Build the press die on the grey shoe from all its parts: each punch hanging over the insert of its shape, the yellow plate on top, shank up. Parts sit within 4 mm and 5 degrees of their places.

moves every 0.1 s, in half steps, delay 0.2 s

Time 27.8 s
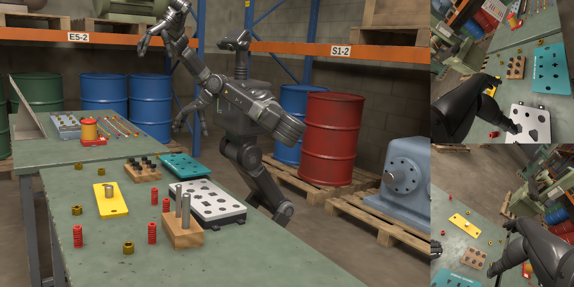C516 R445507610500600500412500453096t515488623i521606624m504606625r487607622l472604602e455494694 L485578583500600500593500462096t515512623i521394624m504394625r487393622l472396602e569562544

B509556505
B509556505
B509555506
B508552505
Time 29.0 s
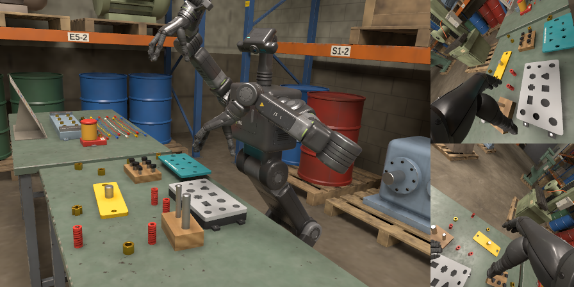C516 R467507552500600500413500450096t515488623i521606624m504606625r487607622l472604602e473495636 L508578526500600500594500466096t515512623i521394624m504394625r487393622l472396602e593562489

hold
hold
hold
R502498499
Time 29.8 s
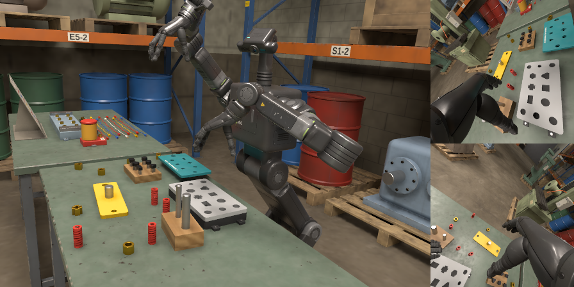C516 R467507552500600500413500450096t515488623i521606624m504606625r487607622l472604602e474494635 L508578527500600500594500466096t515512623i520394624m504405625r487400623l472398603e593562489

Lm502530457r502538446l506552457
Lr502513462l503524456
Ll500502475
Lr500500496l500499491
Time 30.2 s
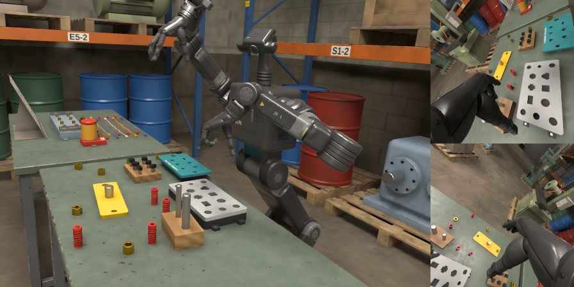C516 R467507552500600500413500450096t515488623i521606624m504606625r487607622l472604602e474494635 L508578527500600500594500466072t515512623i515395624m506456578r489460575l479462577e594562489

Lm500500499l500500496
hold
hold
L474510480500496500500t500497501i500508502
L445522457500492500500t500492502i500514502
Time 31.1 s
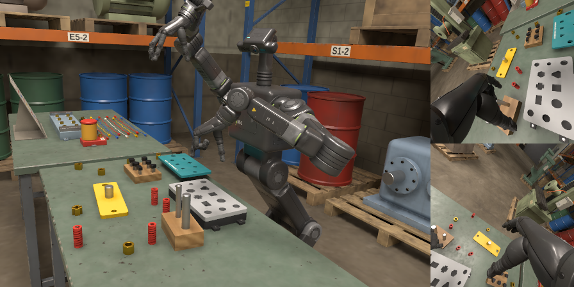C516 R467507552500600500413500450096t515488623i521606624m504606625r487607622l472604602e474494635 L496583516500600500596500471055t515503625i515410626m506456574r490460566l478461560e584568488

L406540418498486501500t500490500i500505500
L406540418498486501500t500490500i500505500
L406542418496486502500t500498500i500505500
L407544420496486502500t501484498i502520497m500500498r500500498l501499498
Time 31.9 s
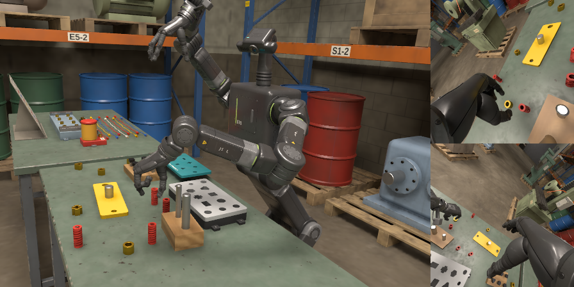C516 R466507552500600500413500450096t515488623i521606624m504606625r487607622l472604602e474495635 L457604482501600501599499490024t516482624i516428625m506457574r490460566l479461559e551575494

L473582476
L483584484498496501500
L492576493
L497562499
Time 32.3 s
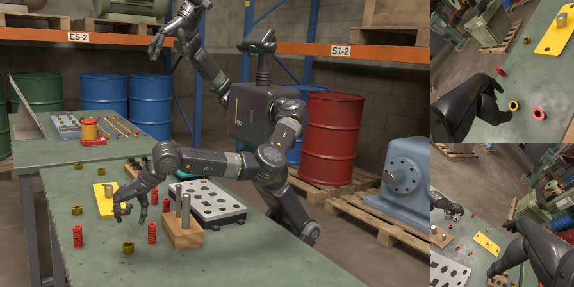C516 R466507552500600500413500450096t515488623i521606624m504606625r487607622l472604602e474494635 L449619475501600501600499494031t515485625i515422625m506457574r490460566l479461560e545578498

L501534502
L499508503
hold
hold
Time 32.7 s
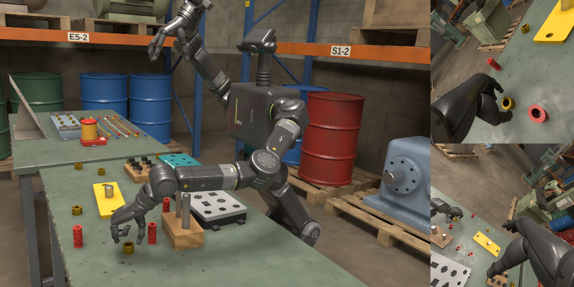C516 R466507552500600500413500450096t515488623i521606624m504606625r487607622l472604602e474494635 L448632474501600500600499495031t515485625i515422625m506456574r490460566l479461560e542583501

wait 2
L501504502t500494500i500505500
L502512504499500503500
L502516504t500494500i500505500
L502512504t500495500i500505500
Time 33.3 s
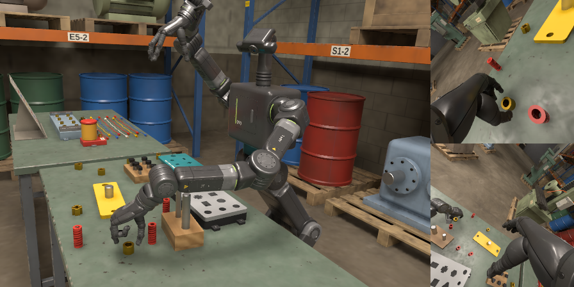C516 R466507552500600500413500450096t515488623i521606624m504606625r487607622l472604602e474494635 L448632473501600500600499495029t515484625i515422625m506456574r490460566l479461560e542583501

Lt500495500i500505500
Lt499500500i500505500
L501498502i500505500
Li500505500
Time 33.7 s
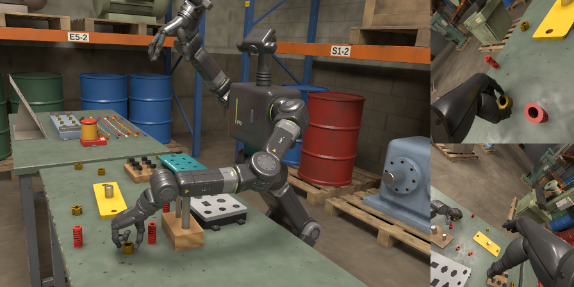C516 R467507552500600500413500450096t515488623i521606624m504606625r487607622l472604602e474494635 L448636474500600500600500495018t515476625i515430625m506456574r490460566l479461560e543585502

Lt500498500i499501500
Lt501491498i501506498m500500499r500500499l500500499
Lt501484496i501512496m500500497r500500497l500500497
L502490504t501481495i502516495l501500497
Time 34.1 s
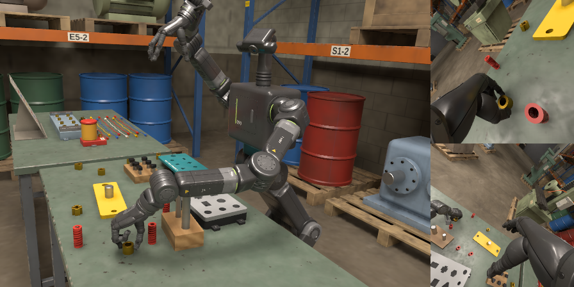C516 R466507552500600500413500450096t515488623i521606624m504606625r487607622l472604602e474494635 L448636474499600500600501495018t515478625i515433626m506456574r490460566l479461560e542585502

L502462504t501483496m500500497r500500497
L503428505500502500500i503517495m500500497r500500497l501499497
L506402508500504500500m500500497e509460479
L512394514500506500500m500500497r500500497e513456477
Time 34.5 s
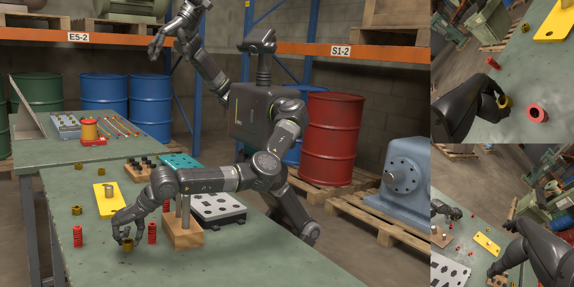C516 R466507552500600500413500450096t515488623i521606624m504606625r487607622l472604602e474494635 L448629474500600500600500494015t515475624i515434625m506456570r490460562l479461556e544583500

L519394524500510500500i502516495m500500497r500500497l500500498
L528398531500514500500
L538406541500520500500m500500497r500499497l500500498
L547414554500526500500
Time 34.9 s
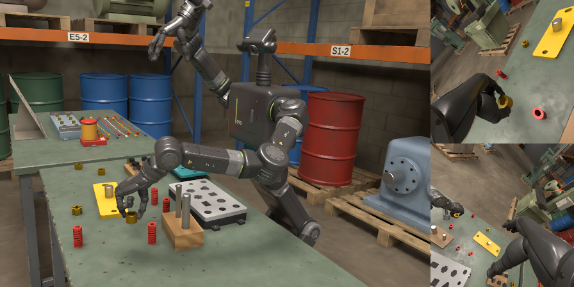C516 R467507552500600500413500450096t515488623i521606624m504606625r487607622l472604602e474494635 L452608478499600500599501487015t515475624i515434625m507456567r490460559l479460553e548575496

L562424569501534497500
L576434582502540499500m500499498r499499499l500499499
L585454591502544499500
L590470597500548500500e559498487
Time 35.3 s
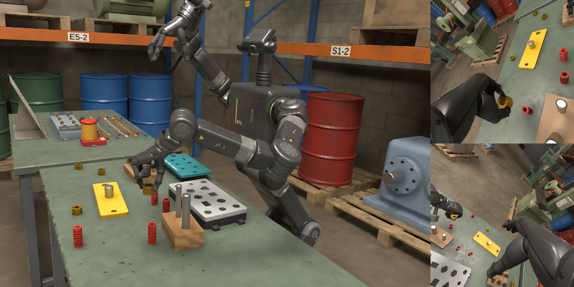C516 R466507552500600500413500450096t515488623i521606624m504606625r487607622l472604602e474494635 L462593489499600499595500469015t515475624i515434625m507456564r490459557l479460552e554572493

L590484600502550499500r500498499l500499499e556500490
L590492600502550499500
L590498600502550499500
L591500599501550497500
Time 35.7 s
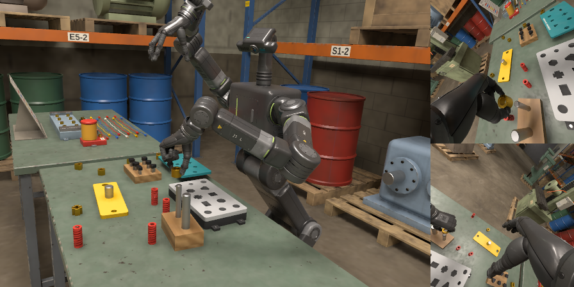C516 R467507552500600500413500450096t515488623i521606624m504606625r487607622l472604602e474494635 L483588511499600499576500435016t515475624i515434625m507455563r490457556l478458551e569572489

L592510600501550497500
L589524598502548499500
L578542587504542498500
L564558572502536499500
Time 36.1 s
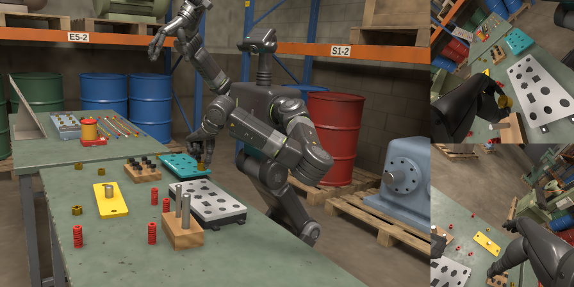C516 R466507552500600500413500450096t515488623i521606624m504606625r487607622l472604602e474494635 L502591531499600499549499413016t515475624i515434625m507455563r490457556l478458551e578574489

L548572556502528499500
L533578541502520499500e531518506
L521582527502512499500
L514584518500508500500
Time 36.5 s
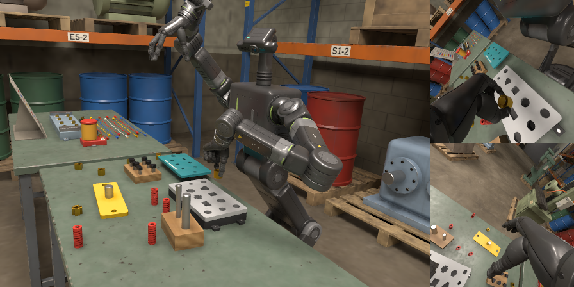C516 R467507552500600500413500450096t515488623i521606624m504606625r487607622l472604602e474494635 L513605543499600500530500405016t515475624i515434625m507455563r490457556l478458551e585578491

L507576510500504500500
L503560505
L502534504
hold
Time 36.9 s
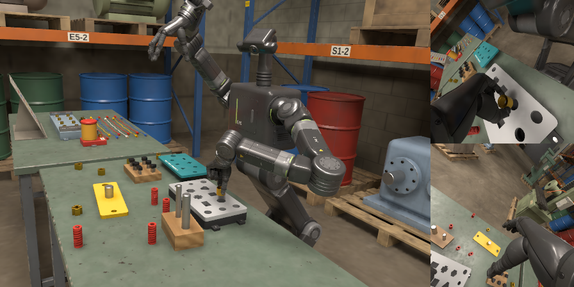C516 R467507552500600500413500450096t515488623i521606624m504606625r487607622l472604602e474495635 L515620545500600500526500403016t515475624i515434625m507455563r490457556l478458551e588582492

hold
hold
L501498502
L503502501
L503506501
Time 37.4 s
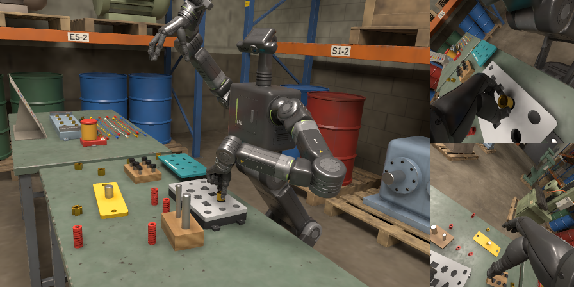C516 R467507552500600500413500450096t515488623i521606624m504606625r487607622l472604602e474495635 L515623545499600500526500404016t515475624i515434625m507455563r490457556l478458551e589583493

L503508501
L501508502
L499510503
L499510503
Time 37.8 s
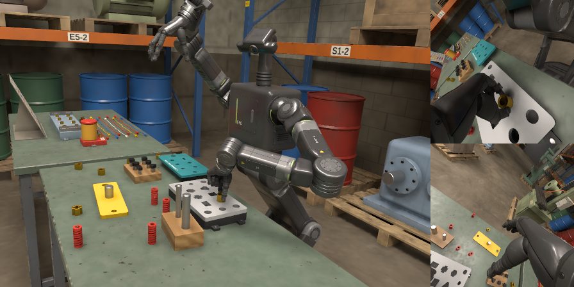C516 R467507552500600500413500450096t515488623i521606624m504606625r487607622l472604602e474495635 L516625544499600500526500404016t515475624i515434625m507455563r490457556l478458551e590583493

L501510502
L501508502
L499498503
hold
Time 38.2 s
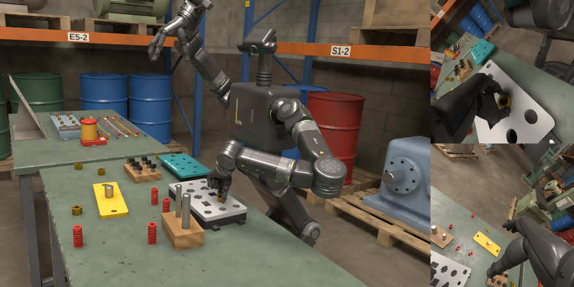C516 R467507552500600500413500450096t515488623i521606624m504606625r487607622l472604602e474495635 L516627545499600500526500404016t515475624i515434625m507455563r490457556l478458551e590584494

hold
hold
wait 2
L500484500
L500472500
